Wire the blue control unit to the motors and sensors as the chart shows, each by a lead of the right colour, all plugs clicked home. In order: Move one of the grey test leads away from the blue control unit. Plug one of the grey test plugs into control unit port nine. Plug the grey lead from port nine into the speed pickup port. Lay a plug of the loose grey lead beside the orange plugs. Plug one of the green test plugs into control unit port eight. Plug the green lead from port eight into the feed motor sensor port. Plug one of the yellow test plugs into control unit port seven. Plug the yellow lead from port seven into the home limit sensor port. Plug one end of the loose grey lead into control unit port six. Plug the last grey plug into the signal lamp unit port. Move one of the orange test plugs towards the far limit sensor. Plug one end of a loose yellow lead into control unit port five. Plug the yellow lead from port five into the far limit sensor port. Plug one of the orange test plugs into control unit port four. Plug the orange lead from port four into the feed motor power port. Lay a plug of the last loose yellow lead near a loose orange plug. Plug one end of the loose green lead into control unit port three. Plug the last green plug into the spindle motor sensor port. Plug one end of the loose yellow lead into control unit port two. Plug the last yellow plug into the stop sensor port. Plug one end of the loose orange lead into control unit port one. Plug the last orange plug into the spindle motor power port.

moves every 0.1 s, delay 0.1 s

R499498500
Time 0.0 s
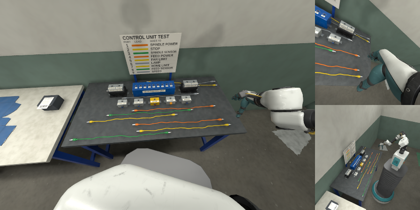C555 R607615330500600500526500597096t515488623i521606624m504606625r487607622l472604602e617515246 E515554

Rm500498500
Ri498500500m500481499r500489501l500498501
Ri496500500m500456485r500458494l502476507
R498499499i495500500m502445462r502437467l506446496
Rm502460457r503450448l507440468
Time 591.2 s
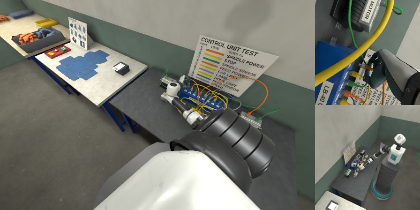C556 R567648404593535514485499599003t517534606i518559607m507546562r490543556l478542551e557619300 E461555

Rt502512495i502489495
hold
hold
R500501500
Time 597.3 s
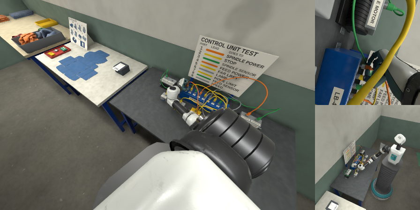C556 R567653404591538517485492598002t517535606i522559609m507545562r490544556l478542551e556620300 E461555

R500501498t503520488i500480487
Rt504522486i503479485
Rt504524484i504477483
R500500499500500501500
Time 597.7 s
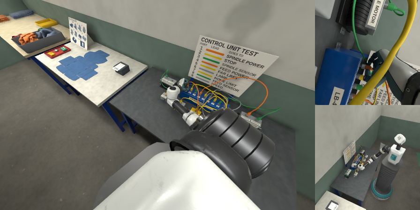C556 R567653404591538517485492599002t516535606i518559608m507545562r490544556l478542551e556620299 E461555

R500501499502499504500
R501502499503499505500
R501505499503500503500
R500507499503500501500
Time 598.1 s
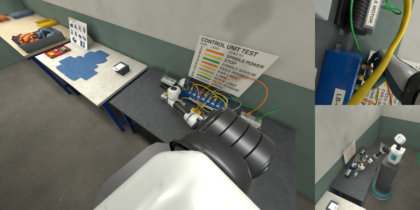C556 R567654404589541519485488598001t515536606i518559608m507545562r490544556l478542551e557620299 E461555

R499510499503500501500
R500512498502500501500
R500515498501500501500
R501513498501500500500
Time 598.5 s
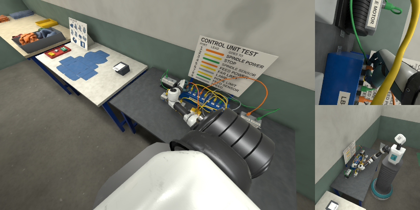C556 R567656405589541521485483597001t512536605i518559608m507545562r490544556l478542551e557621299 E461555

R500512497
R500510498
R500507498497500500500
R500503498496500500500
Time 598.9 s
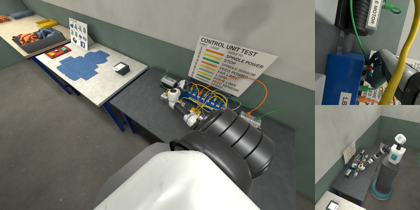C555 R567656405588542522485482597001t512536605i518559608m507545562r490544556l478542551e557621300 E461555

R500500499495500499500
R499497499495500498500
R499496499
R499496499498500499500
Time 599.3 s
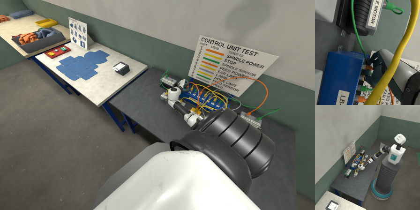C556 R567656404589542520484487598001t515536606i519559608m507545562r490544556l478542551e557620298 E461555

hold
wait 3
R499498499t505522486i504479486m500500501r500499500l500500501
Rt504512495i502488493m500499505r500498503l501498502
R494495498t503498499i500502498m500499506r500497507l500499504
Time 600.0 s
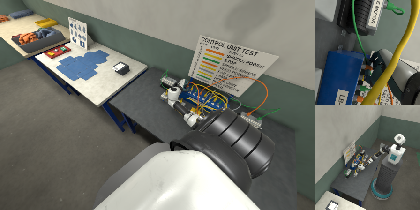C556 R567656404589542519484488598001t515536606i519559608m507545563r490543556l478542551e557620298 E461555

R489491496t502495500i499506500m500498508l500498505
R483487496t501483500i498519499m499499507l500499504
R480484495t498478509i497529512m499500506r500500502l500500502
R482478495t497479512i498519512m500501503r500500502l501500502
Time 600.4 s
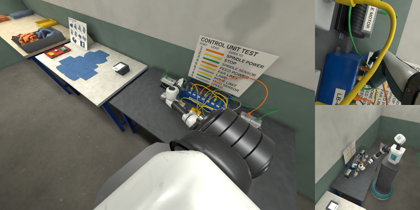C556 R561651403589542519484488598026t517520609i516578611m506543573r490540563l478539557e555621298 E461555

R488472496t498488510i499507508r500500502
R494465498t498495505i500500503r500500502l501500502
R498458499
R499455499t500499501l500500501
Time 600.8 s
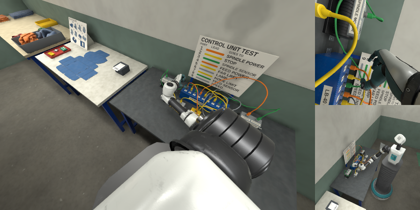C556 R558638402589542519484488598043t514508619i515587620m506543574r490540565l479540559e557620299 E461555

R499455499t501499500
R498456498
R495459495
R489469486
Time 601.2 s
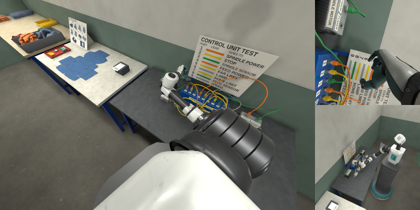C556 R557620401589542519484488598043t515507619i515587621m506543574r490540566l478539559e560617303 E461555

R483479477t500502497i500496493
R480489472t501512488i501488487
R481495474t501512488i501489489
R488499484t501510491i501490494
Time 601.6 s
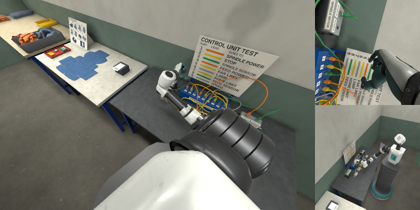C556 R550614391589542520484488598027t516517609i516576609m506543574r490540566l478539559e556620299 E461555

R496499494t501507497i501493499
Rt501503499
Ri500496500
Rt500501500i500498500
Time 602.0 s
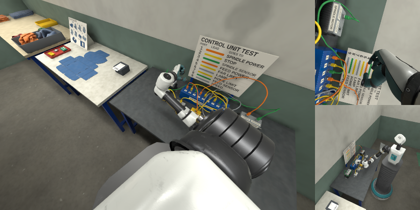C556 R549615390589542519484488598018t517523606i517568608m506543574r490540566l478539559e555621298 E461555

Rt500503500 B499500500
B495499500
Rt500503499i501496498m500500499r500500499 B487496500
Rt501500500i500499500m499500500r500500501 B477494500
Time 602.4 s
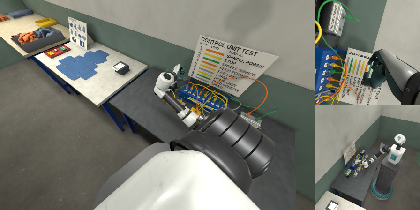C556 R549615390589542519484489598014t517526606i517566607m507543574r490540566l478539559e557621297 E461555

Rt501503499i501496499m500500499r500500499l500500499 B469492500
Rt500501501i499502501m500500501r500500501l500500501 B462490500
Ri500502500 B455488500
B450487500
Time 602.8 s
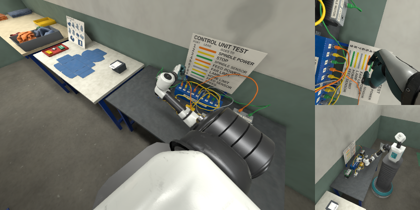C556 R550615389589542519484488598013t517527607i517566608m506543575r490540566l478539560e557621298 E461555

Ri500501500 B446486499
B443485499
B441484500
B439484500
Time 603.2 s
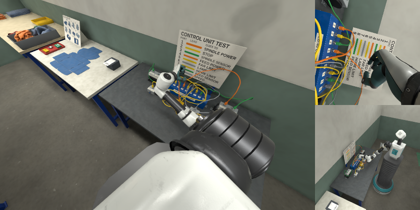C556 R549615390589542519484488598013t517527607i517567608m506543575r490540566l478539560e556621298 E461555

B440484500
B441485499
B445486499
B449487500
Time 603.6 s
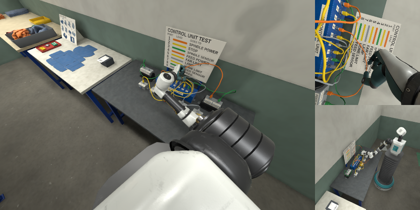C556 R549615390589542519484488598013t517527607i517567608m506543575r490540566l478539560e555621298 E461555

B456488500
B461489500
B468491500
B476494500
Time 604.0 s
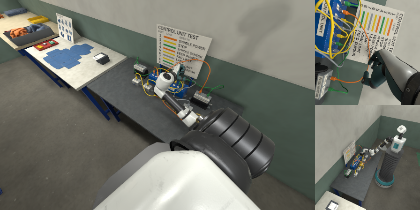C556 R548614390589542519484488598013t517527607i517567608m506543575r490540566l478539560e554621299 E461555

B484496500
hold
hold
hold
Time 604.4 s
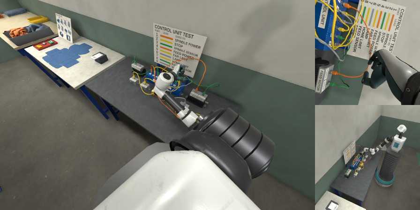C556 R548614390589542519484488598013t517527607i517567608m506543575r490540566l478539560e553621299 E461555

hold
hold
hold
hold
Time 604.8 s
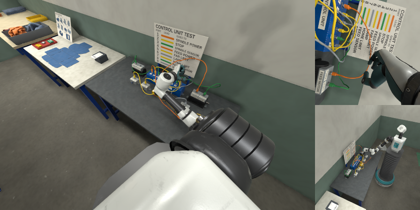C556 R549615390589542519484488598013t517527607i517567608m506543575r490540566l478539560e555621298 E461555

hold
hold
R494502492496499500500
R490506484491497501500
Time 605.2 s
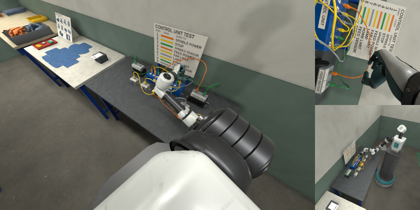C556 R548615389589542519484490598013t517527607i517567608m506543575r490540566l478539560e555622297 E461555

R486509476486495501500
R484511472483495501500
R483513472482494501500
R485513474482494501500
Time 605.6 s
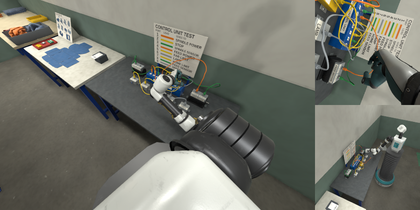C556 R542621378586548515476512596013t517527607i517567608m506543575r490540566l478539560e550625292 E461555

R487514476482494502500
R489515477483493502500
R490516479483493502500
R492516480483493502500
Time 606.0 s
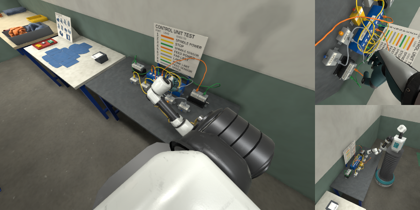C556 R537628369584553511466535587013t517527607i517567608m506543575r490540566l478539560e546627288 E461555

R493516482482492503500
R494517483482492503500
R495516485483492503500
R496516486484492504500
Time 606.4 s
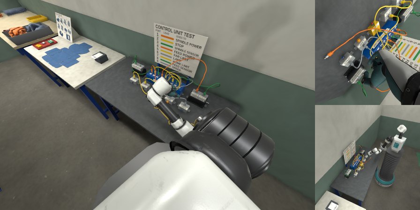C556 R535635362580559507454554571013t517527607i517567608m506543575r490540566l478539560e548627287 E461555

R498515487484491504500
R499515488484491504500
R500514489484491505500
R501514490484491506500
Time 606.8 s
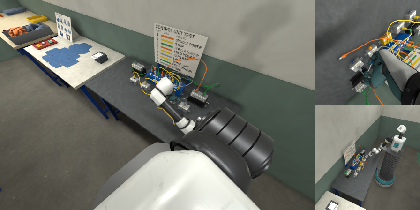C556 R534642357576564503444564553013t517527607i517567608m506543575r490540566l478539560e553626288 E461555

R502513491484491506500
R502512492485491506500
R502511493485490507500
R502510494485490508500
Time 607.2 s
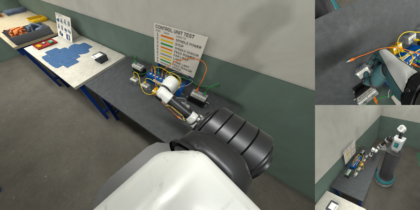C556 R535649353570572498431568525013t517527607i517567608m506543575r490540566l478539560e569617294 E461555

R503509495486491508500
R504509496486491509500
R504507496486491509500
R504505497486490510500
